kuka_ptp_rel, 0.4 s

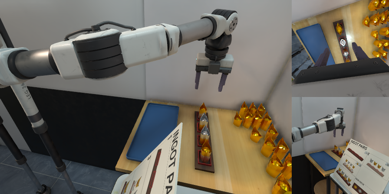R joints 6 99 -92 56 -78 89 -37, 858 273 945, 1 10 -99, 100 -6 1, 72. Torso joints 600. Base. Camera 754 -297 1233, -20 83 -53, 98 22 -2

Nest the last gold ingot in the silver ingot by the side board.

PTP_REL {A1 -0.46, A2 2.36, A3 -1.11, A4 -0.71, A5 -0.39, A6 4.21, A7 -0.32}
